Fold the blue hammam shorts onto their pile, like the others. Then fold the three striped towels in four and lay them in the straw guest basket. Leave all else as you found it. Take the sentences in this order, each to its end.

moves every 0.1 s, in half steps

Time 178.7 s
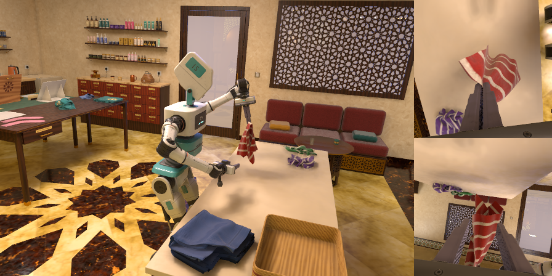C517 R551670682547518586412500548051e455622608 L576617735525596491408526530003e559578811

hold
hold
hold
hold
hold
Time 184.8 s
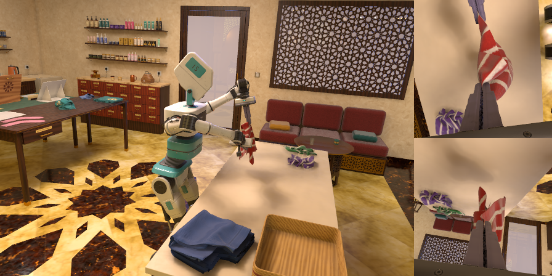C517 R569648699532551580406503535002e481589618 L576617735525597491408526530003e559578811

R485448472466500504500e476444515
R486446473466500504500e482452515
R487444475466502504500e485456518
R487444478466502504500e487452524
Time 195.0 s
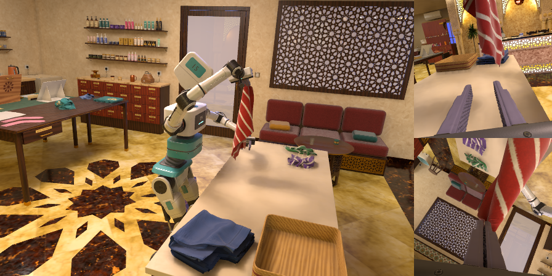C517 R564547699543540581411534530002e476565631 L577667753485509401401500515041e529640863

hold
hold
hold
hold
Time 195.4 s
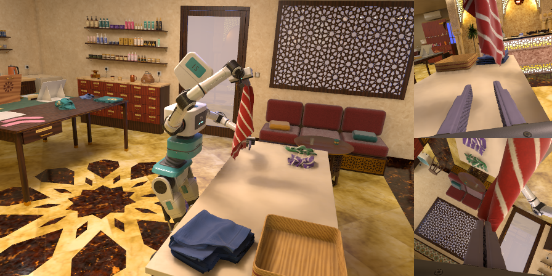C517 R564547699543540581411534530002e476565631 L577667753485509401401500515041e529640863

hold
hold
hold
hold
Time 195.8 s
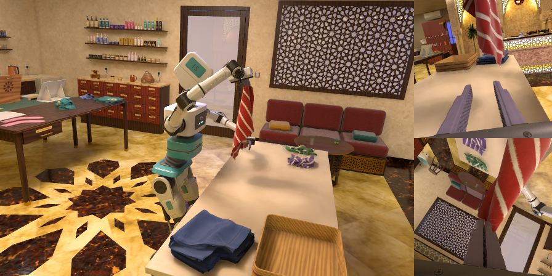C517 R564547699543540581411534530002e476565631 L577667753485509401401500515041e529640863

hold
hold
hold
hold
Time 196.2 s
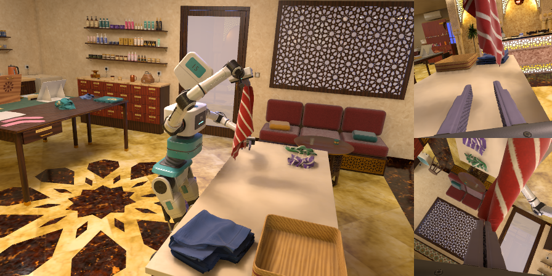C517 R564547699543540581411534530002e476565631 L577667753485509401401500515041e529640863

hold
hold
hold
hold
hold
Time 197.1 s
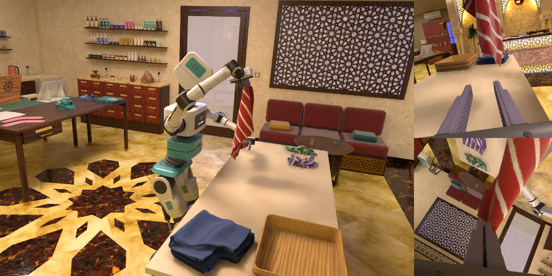C517 R564547699543540581411534530002e476565631 L577667753485509401401500515041e529640863

L497492492500496500500
L491480484497492500500e486500508
L486470473497488500500e476504512
L483464465497484500500e475502513
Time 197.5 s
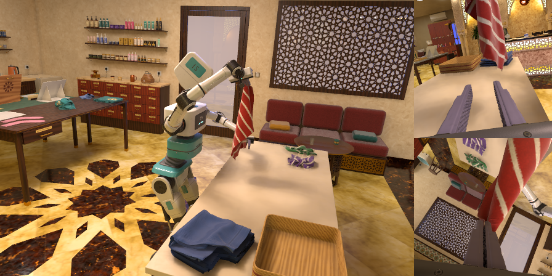C517 R564547699543540581411534530002e476565631 L576664750490508401401500511041e526640864

L482458464497484500500e476500512
L482458464496484501500e477506509
L483458463496482501500e479510505
L483460465496482501500e481514501
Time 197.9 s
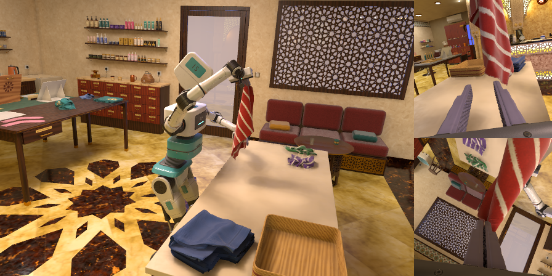C517 R564547699543540581411534530002e476565631 L572655742502506400400500498041e521641866

L486468473497486500500e486514500
L491476480497492500500e493514497
L495486489497496500500
hold
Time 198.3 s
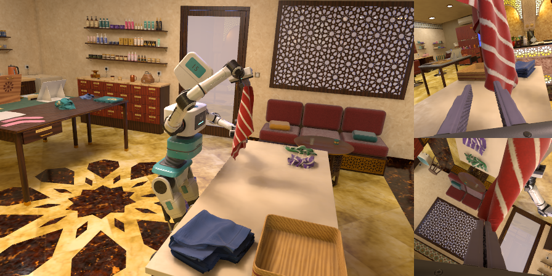C517 R564547699543540581411534530002e476565631 L569649737511503401401500489041e519643866

hold
hold
L502502499500502500516
Le502508496
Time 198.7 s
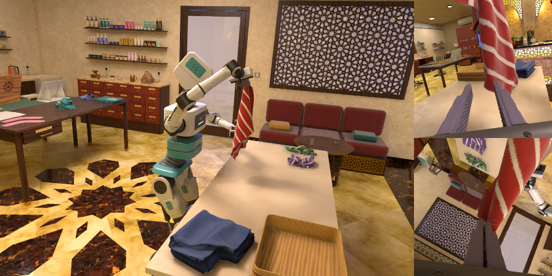C517 R564547699543540581411534530002e476565631 L569649737511503401401500489041e520643866

L504500499500504500500
L506498498500508500500e509516489
L507498495500512500500e513522484
L507500495500514500500e518524480
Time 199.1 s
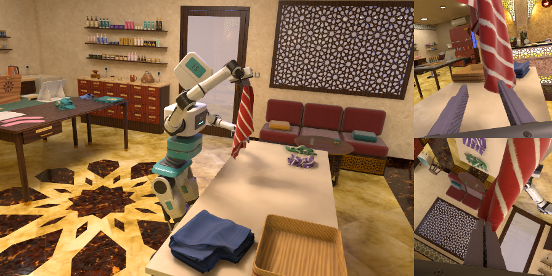C517 R564547699543540581411534530002e476565631 L570649736505503400400500495057e521647864

L509500496500516500500e522528475
L511500495502518499500e528528470
L510500493502520499500e534522469
L510500493500522500500
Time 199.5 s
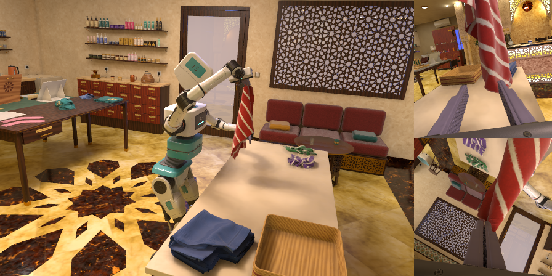C517 R564547699543540581411534530002e476565631 L572649735489503401401501511057e527652858

L509498496500522500500
L509498496500520500500
L507500495500520500500
L507500495501522502500
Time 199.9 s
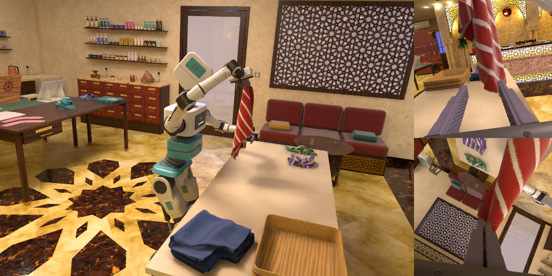C517 R564547699543540581411534530002e476565631 L574648734473503404404500527057e535656849

L507500495500522500500
L507500495500520500500
L504500495500520500500
L504500495500520500500
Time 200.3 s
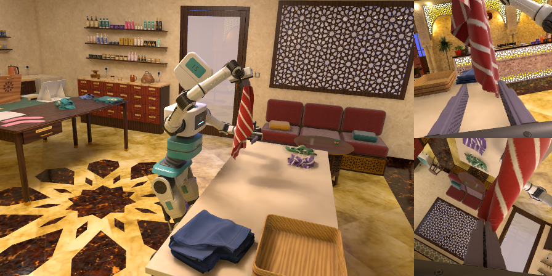C517 R564547699543540581411534530002e476565631 L575648733460503408408500540057e543657840

L505500494502522499500
L505500494502522499500
L504500492500520500500
L501502492500520500500
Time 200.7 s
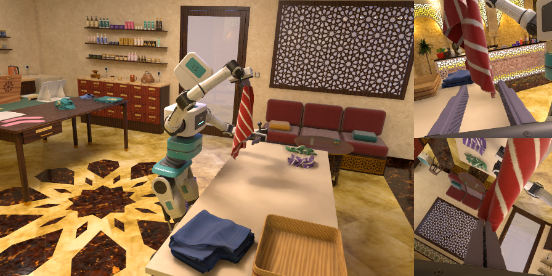C517 R564547699543540581411534530002e476565631 L576648732445503416416500555057e551656829

L501500492500520500500
L501500492500522500500
L500500490500522500500
L499500488502520499500
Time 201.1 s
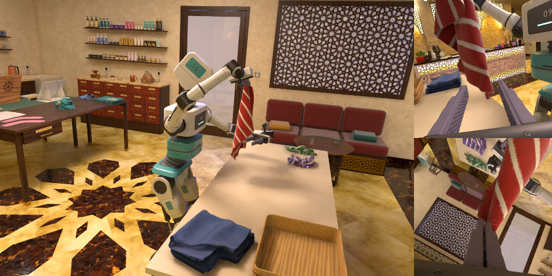C517 R564547699543540581411534530002e476565631 L576649729431503428428500569057e557653817

L498500490502520499500
L495500489500522500500
L494500487500518500500
L490502485500514500500
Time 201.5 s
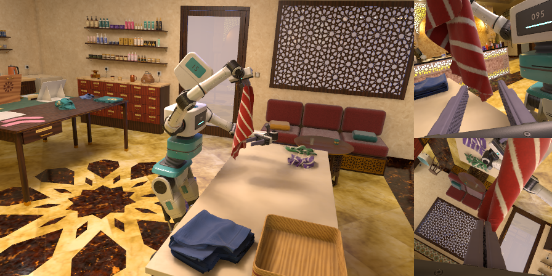C517 R564547699543540581411534530002e476565631 L575649727421503438438500579057e562649805

L481502479500508500500e503494483
L470502475
L464500474
L465502475
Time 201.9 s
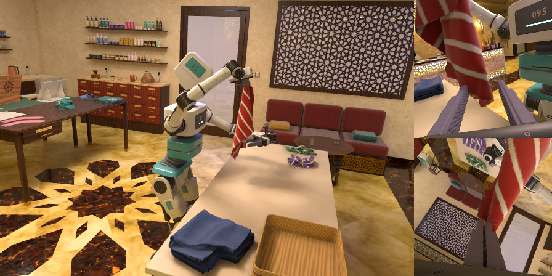C517 R564547699543540581411534530002e476565631 L568649722420503440440500580057e561650804

L471502479
L476500483500500500500
L482500488
L490500493
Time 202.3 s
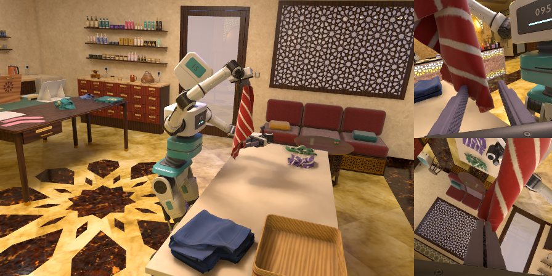C517 R564547699543540581411534530002e476565631 L563649718420503440440500580057e559653805

hold
hold
hold
hold
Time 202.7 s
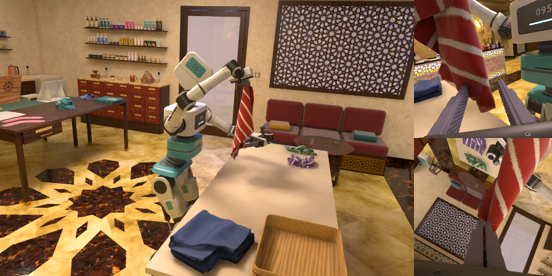C517 R564547699543540581411534530002e476565631 L563649718420503440440500580057e559653805

hold
hold
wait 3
L500500500500500500488
L505500504
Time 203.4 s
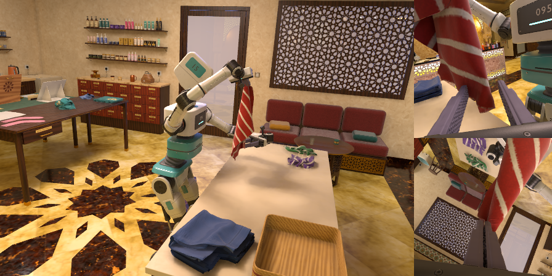C517 R564547699543540581411534530002e476565631 L563649718420503440440500580057e559653805

L511500509
L523498518
L533498526
L543496533
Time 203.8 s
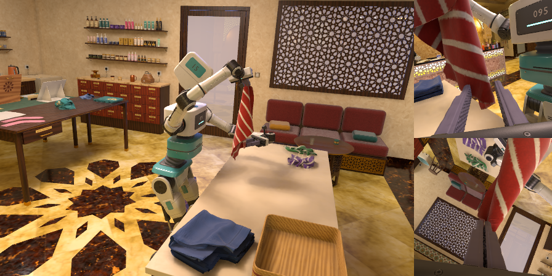C517 R564547699543540581411534530002e476565631 L568649722420503440440500580045e560651804

L548492537
L542490532
L532490524e516464491
L527492520e520450501
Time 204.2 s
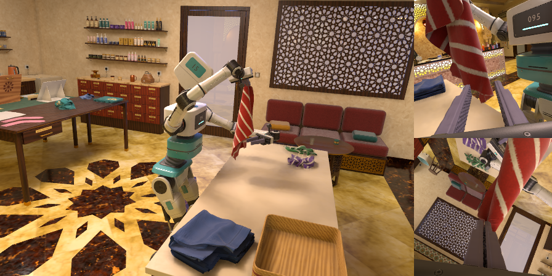C517 R564547699543540581411534530002e476565631 L576647728420503440440500580045e564644801

L531486522500498500500e520440508
L537476525500492500500e520436515
L541464527502488499500e515442518
L540452528502488499500e508452519
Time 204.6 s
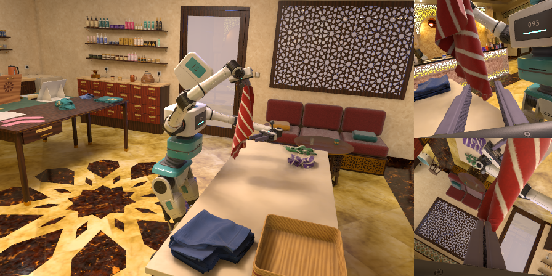C517 R564547699543540581411534530002e476565631 L584643733422503438438500578045e568631804

L536444523500488500500
L533438519500488500500
L526434513500488500500
L519434509500490500500e498484521
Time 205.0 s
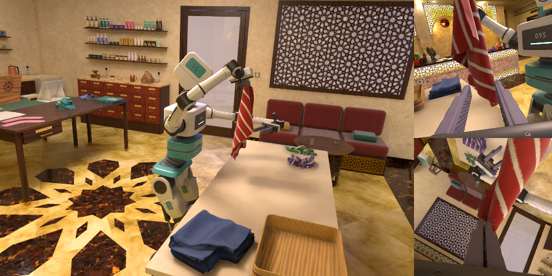C517 R564547699543540581411534530002e476565631 L592628738429504430430500571045e568624808

L508436504498492501500e500496517
L502438499e500496507
L498440497e502490499
L494438492e503492490
